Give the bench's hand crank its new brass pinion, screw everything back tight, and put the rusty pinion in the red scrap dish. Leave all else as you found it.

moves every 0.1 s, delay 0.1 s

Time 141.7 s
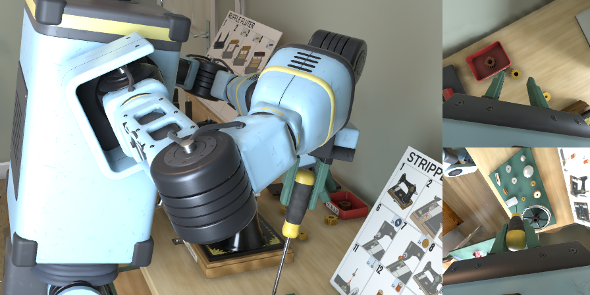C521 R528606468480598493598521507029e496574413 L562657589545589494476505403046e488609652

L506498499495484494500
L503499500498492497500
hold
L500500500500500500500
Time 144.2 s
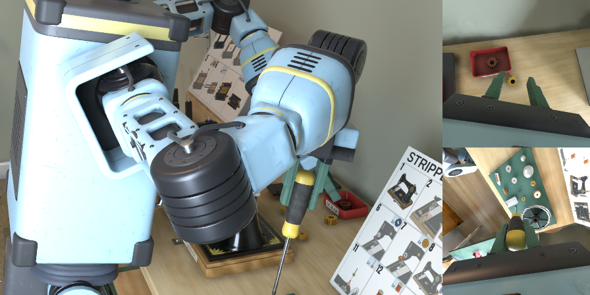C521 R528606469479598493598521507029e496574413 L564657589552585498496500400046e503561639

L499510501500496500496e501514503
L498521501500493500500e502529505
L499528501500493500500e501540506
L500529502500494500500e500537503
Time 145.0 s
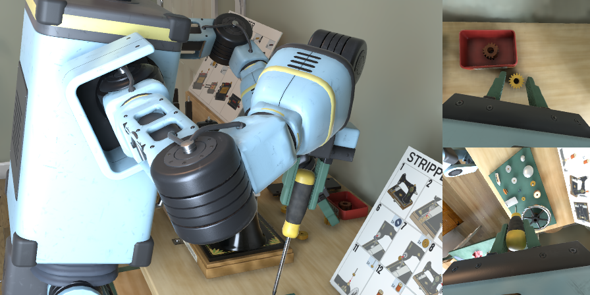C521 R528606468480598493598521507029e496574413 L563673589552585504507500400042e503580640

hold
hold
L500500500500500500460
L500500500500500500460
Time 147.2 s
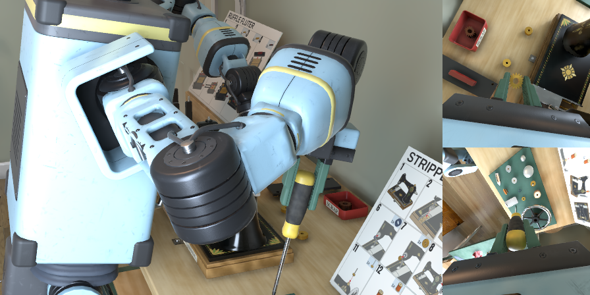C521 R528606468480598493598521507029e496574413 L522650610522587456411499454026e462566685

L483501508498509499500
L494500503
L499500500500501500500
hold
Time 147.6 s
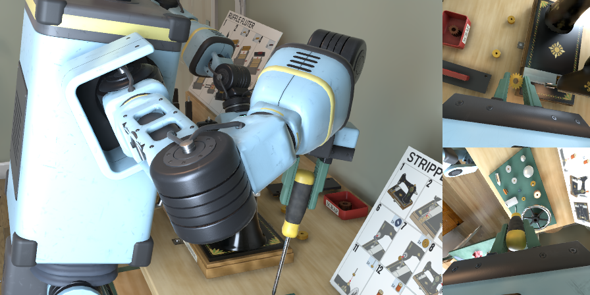C521 R528606468480598493598521507029e496574413 L516649612519585451406500465026e457568687

hold
hold
hold
B500501500
B498504500
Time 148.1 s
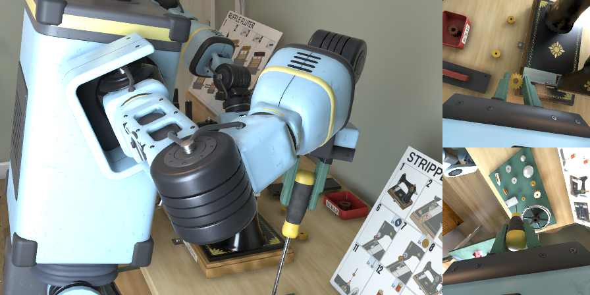C521 R528606469480598493598521507029e496574413 L516649612519585451406500465026e456568688

B496508500
B493513500
B491517500
B489521500
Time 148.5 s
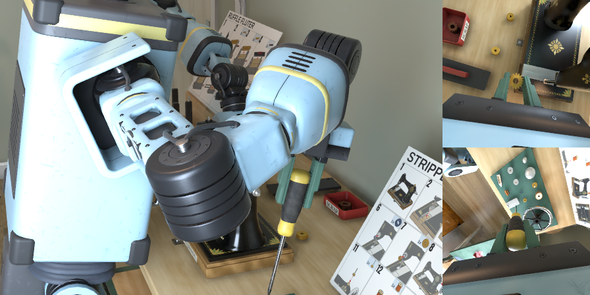C521 R525606472479598493598521507029e492574417 L512649616518585451406500465026e452568692

B487525499
B486529499
L499500501 B485532500
B483533500
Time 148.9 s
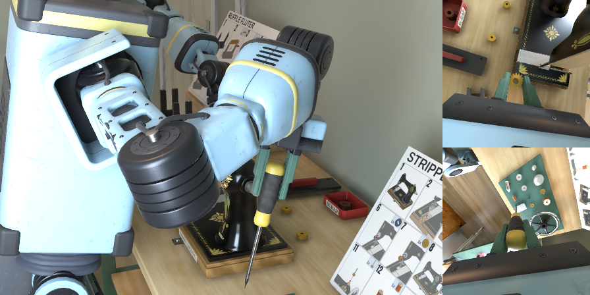C521 R515606481479598493598521506029e482574426 L503649624518585451406500465026e442568701

B482535500
B482536499
B482536499
B482536500
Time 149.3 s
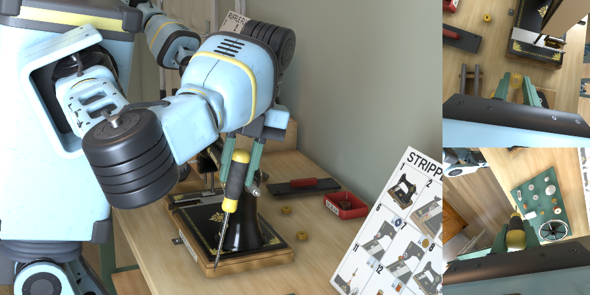C521 R502606493480598493598521506029e469574439 L490649637518585451406500465026e430568713

B482536500
B483534500
B484532499
B485529499
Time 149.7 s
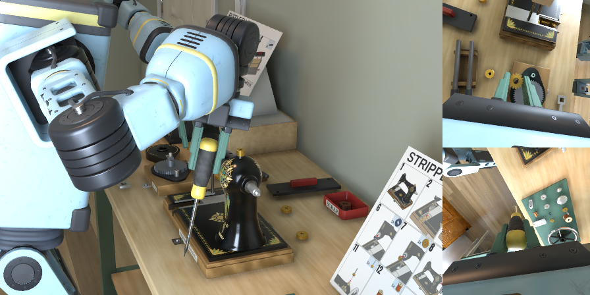C521 R490606505480598493598521506029e456574450 L477649649519585451406500465026e417568725

B487526500
B489522500
B491518500
B493514500
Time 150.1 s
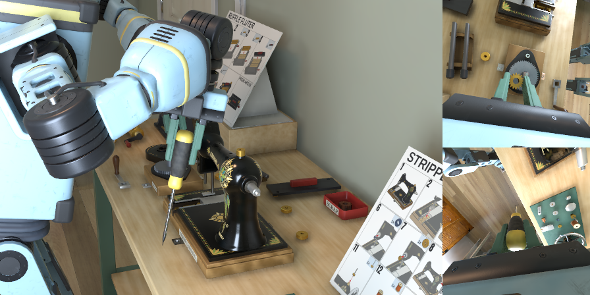C521 R481606513480598493598521506029e448574458 L469649657518585451406500465026e409568733

B495509500
B497505500
hold
hold
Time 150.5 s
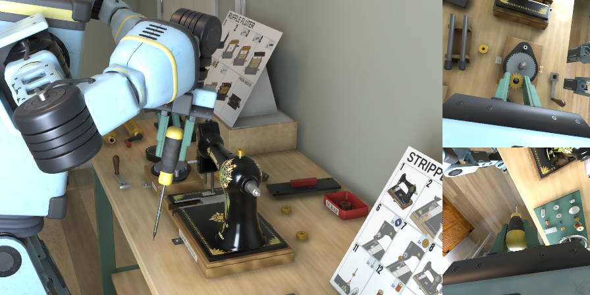C521 R478606516480598493598521506029e446574460 L466649660518585451406500465026e407568735

hold
hold
hold
L501502491
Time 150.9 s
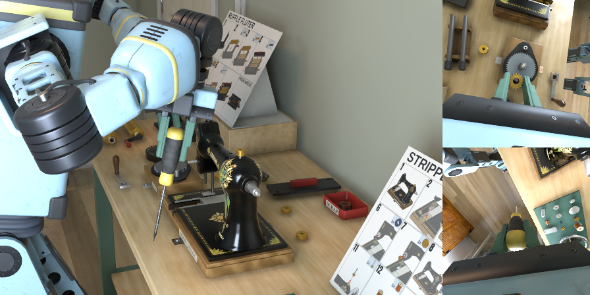C521 R478606516479598493598521506029e446574460 L466649660518585451406500465026e407568735

L503504480
L505507468
L506508463
L505507468e529501482
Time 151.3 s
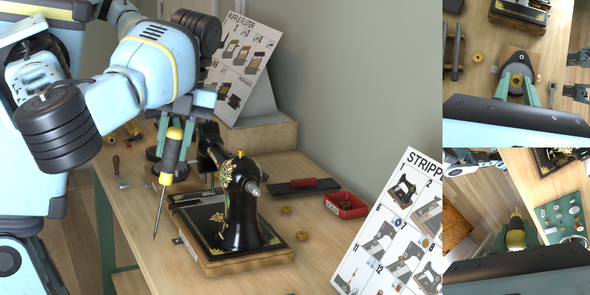C521 R478606516479598493598521506029e446574460 L468652647518585451406500466026e419569729

L503504479e520500487
L501501489
L500501497
hold
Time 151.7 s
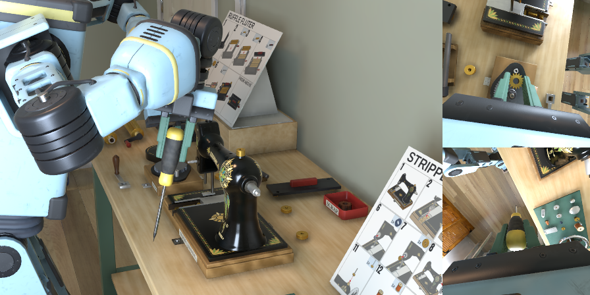C521 R478606516480598493598521506029e446574460 L469654641518585451406500465026e424569726

hold
L502504493504500501500
L505508487508500502500
L506510485508500503500
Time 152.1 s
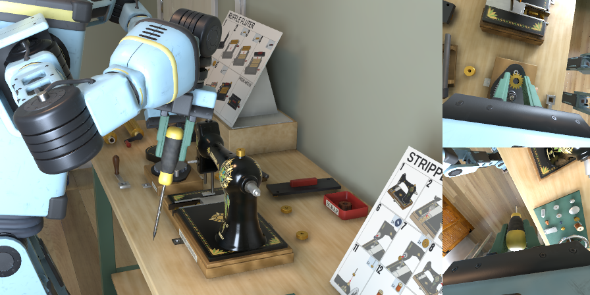C521 R478606516480598493598521506029e446574460 L470655639517588456406500466026e430569722

L505511487507500503500
L502511493
L500510499
L499507502500500500500
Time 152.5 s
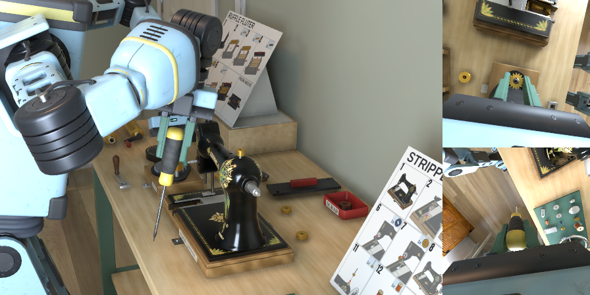C521 R478606516479598493598521506029e446574460 L471660635514591462406500466026e436571716

L499503504
L500501504
L501501505
L499501504501500500500
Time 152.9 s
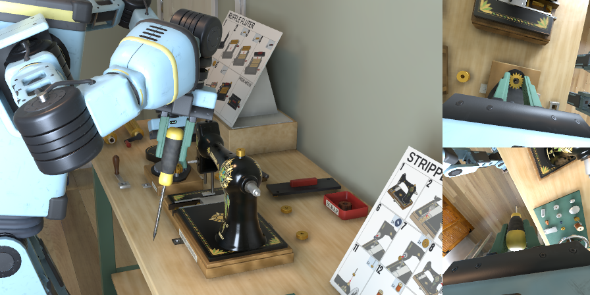C521 R478606516480598493598521506029e446574460 L471661636514591461406500466026e435572717

L497501504
L497502503498500499500e496500504
L499502503495500498500
L500502502493500498500
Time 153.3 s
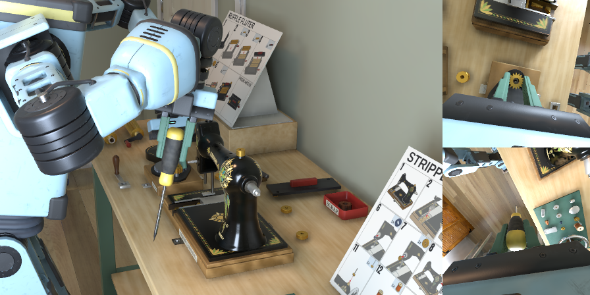C521 R478606516479598493598521506029e446574460 L471661636516589457406501466026e433573719

L500502501493500498500
L500501501
hold
hold
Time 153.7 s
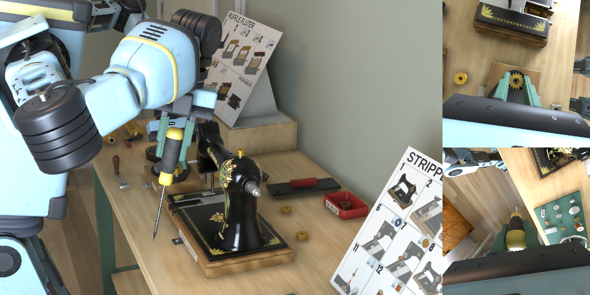C521 R478606516479598493598521506029e446574460 L471662636518585451406500466026e431575721

L500502501
L500505501
L500507501
L500507501
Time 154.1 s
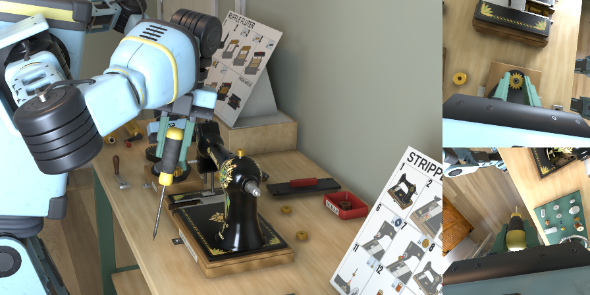C521 R478606516480598493598521506029e446574460 L471664636518585451406500466026e431576721

hold
L500501501500500500512
hold
hold
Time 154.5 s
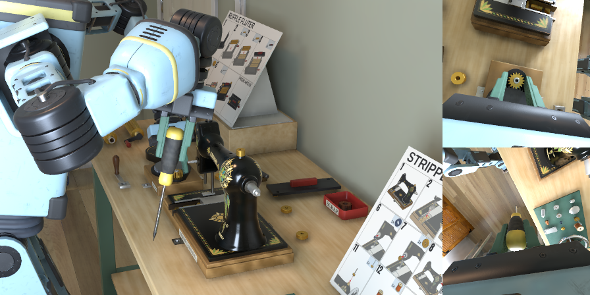C521 R478606516479598493598521506029e446574460 L471665636518585451406500466038e431577721

hold
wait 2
L500488500
L499477501501500500500
L498476506508500503500e503473496
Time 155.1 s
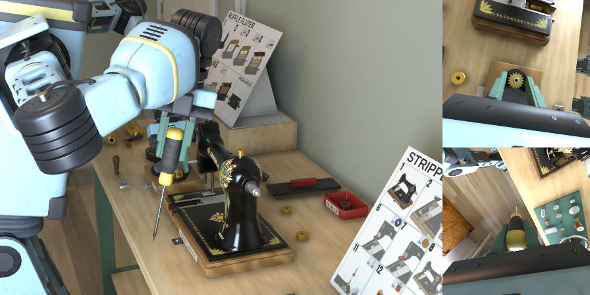C521 R478606516479598493598521506029e446574460 L471661636518585451406500466038e430574722

L496481510515500506500e511467487
L496486513519500507500e514469482
L495492515520500507540e516474480
L496493515520500507540
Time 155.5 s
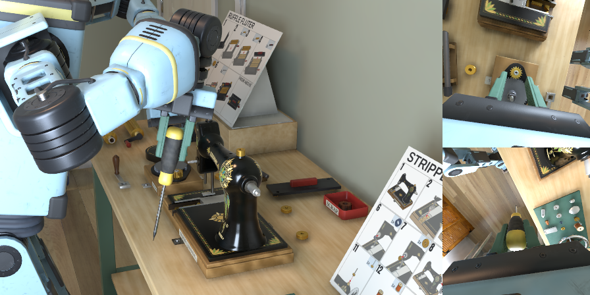C521 R478606516479598493598521506029e446574460 L469653641510595472406500466041e436560715

L495493514519500507540
L497493511516500505540
L498497508511500504533
L499499505506500502500
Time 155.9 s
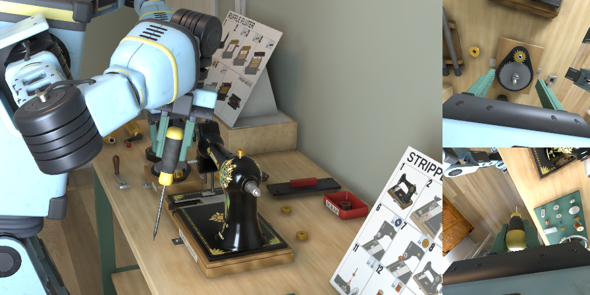C521 R478606516480598493598521506029e446574460 L467651646501600497406500466098e441554707

hold
hold
hold
L498500509
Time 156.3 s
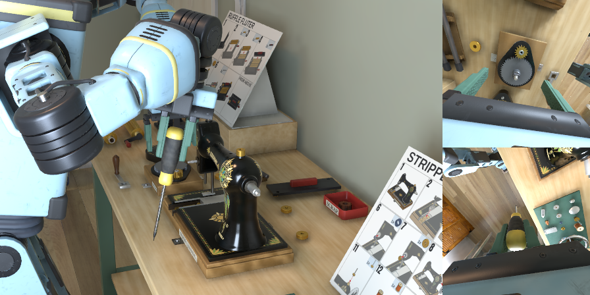C521 R478606516479598493598521506029e446574460 L467651647500600500406500466110e441554706

L495501520
L493501531e478505528
L492501540e470512536
L490502544e463518540
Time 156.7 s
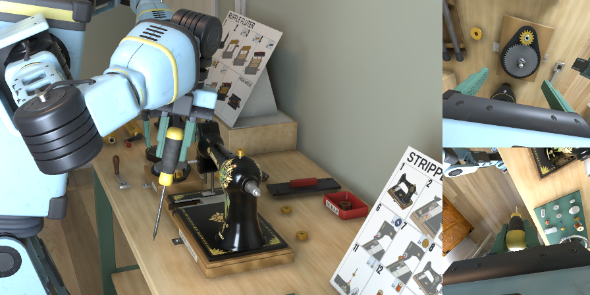C521 R478606516480598493598521506029e446574460 L464651660500600500406500466110e432556717

L489503545e461517536
L490502546e458516532
L490503546e459513527
L490505544e460514523
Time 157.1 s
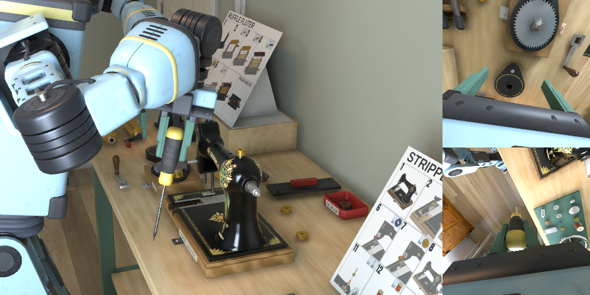C521 R478606516479598493598521506029e446574460 L459652680500600500406500466110e413563732

L491507539e464516518
L494510528
L497512516
L499508507
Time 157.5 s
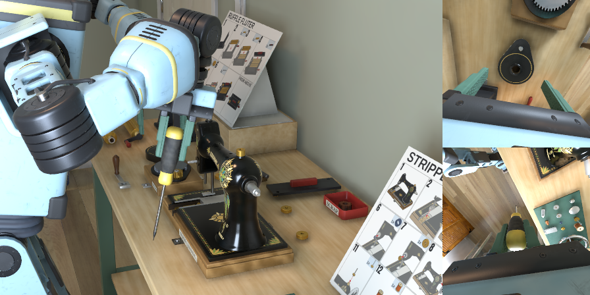C521 R478606516480598493598521506029e446574460 L456656693500600500406500466110e402568737

hold
hold
hold
L500510499500499500500
L500521498500498500500
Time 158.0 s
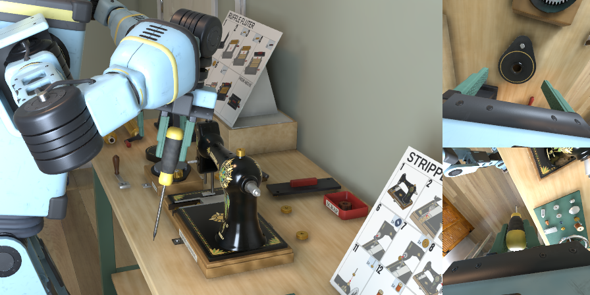C521 R478606516480598493598521506029e446574460 L456657693500600500406500466110e403570737

L499528499
L500529499500499500500
L500525499e504519498
L500519500e501517499
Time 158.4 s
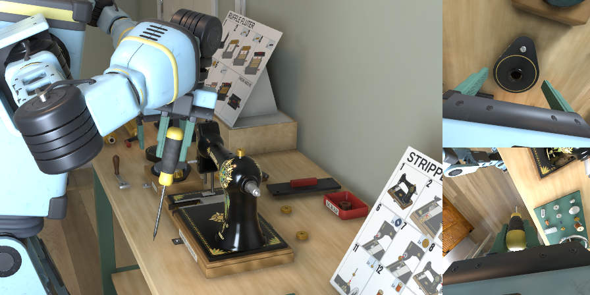C521 R478606516479598493598521506029e446574460 L456670693500600500407500464110e406577736

L499511501
hold
hold
L500500500500500500460
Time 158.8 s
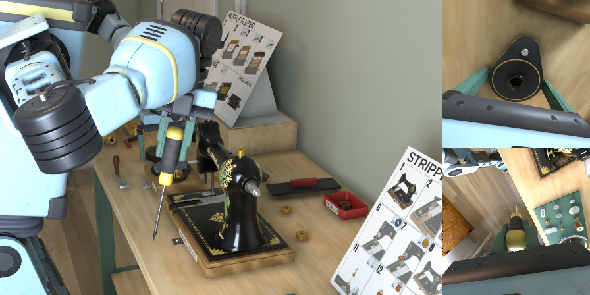C521 R478606516480598493598521506029e446574460 L456673693500600500407500464110e406579736

L500500500500500500460
L500500500500500500460
L500500499500500500490
L500500499500500500490
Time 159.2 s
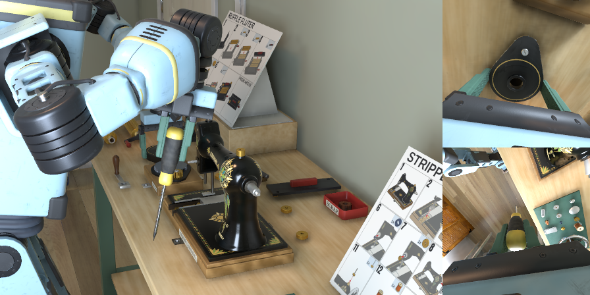C521 R478606516479598493598521506029e446574460 L456673693500600500407500464100e406579736

L500500500500500500490
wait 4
L500489500
L500476500
L501462499
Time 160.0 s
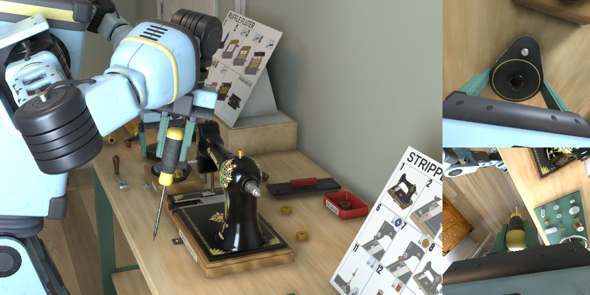C521 R478606516479598493598521506029e446574460 L456668693500600500407500464100e404577736

L501455496
L503458484
L506466470e519483492
L510480458e534488485
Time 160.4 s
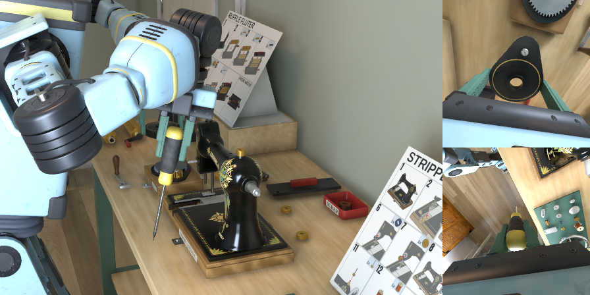C521 R478606516479598493598521506029e446574460 L457651686500600500407500464100e406569736

L511492452500501500500e540495480
L510498450e542499476
L510499450e542501473
L510502451e541503471
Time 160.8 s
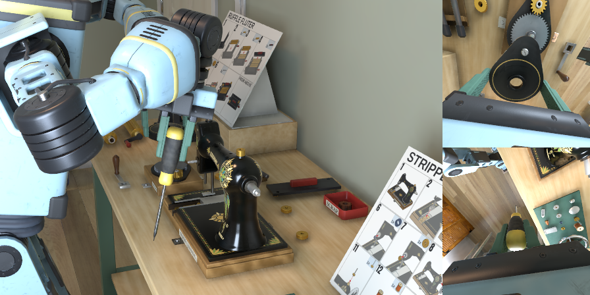C521 R478606516479598493598521506029e446574460 L462649664499600501406500465100e425568726

L510506454e537506470
L507514469e524510477
L504520485e512513487
L500521495e505513495
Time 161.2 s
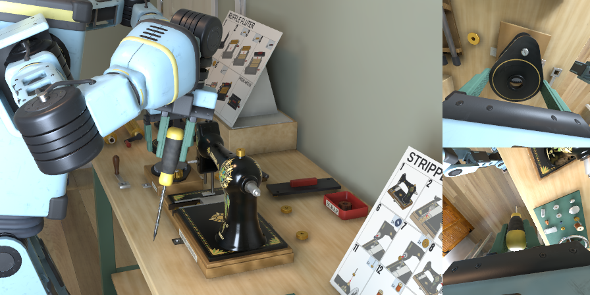C521 R478606516480598493598521506029e446573460 L466655650500600501406500465100e436572715

L499518500e502511499
L501508501
L500501500
hold
